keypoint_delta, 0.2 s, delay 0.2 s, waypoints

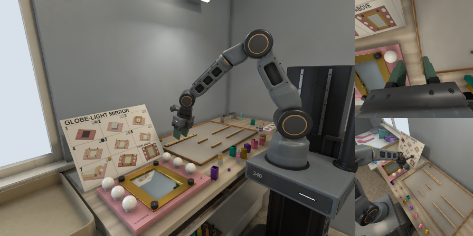R 6 310 861, -19 96 19, 72 0 70, 40. Base. Camera 450, -1 25 97, 100 3 0

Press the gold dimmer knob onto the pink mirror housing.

R444506636492495510491495510 B500500500
